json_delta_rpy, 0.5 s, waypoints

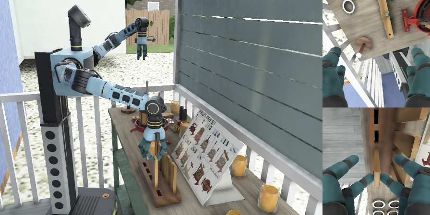R 521 -528 171, 0 0 -100, 94 35 0, 57, tips 19 -37 131, 19 37 131, -19 13 130, -19 -11 129. L 387 336 437, 0 0 -100, 0 -100 0, 112, tips 19 66 131, 19 -66 131, -19 -66 131, -19 66 131. Base. Camera 573 -1519 742, -2 94 -34, 100 3 2

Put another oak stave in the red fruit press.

{"right": {"position": {"x": -1.0, "y": 30.0, "z": 110.0}, "rotation": {"roll": 0.0, "pitch": -0.2, "yaw": 8.4}, "thumb": {"thumb_x": 0.0, "thumb_y": 0.2, "thumb_z": 0.0}, "index": {"index_x": 0.0, "index_y": -0.3, "index_z": 0.0}, "middle": {"middle_x": 0.0, "middle_y": -6.1, "middle_z": -2.0}, "ring": {"ring_x": 0.0, "ring_y": 5.9, "ring_z": -2.1}}, "left": {"position": {"x": -0.4, "y": 1.1, "z": -0.1}, "rotation": {"roll": 0.1, "pitch": 0.1, "yaw": 0.0}}, "base": {"forward": -0.1, "left": -0.1, "turn_left": 0.0}}
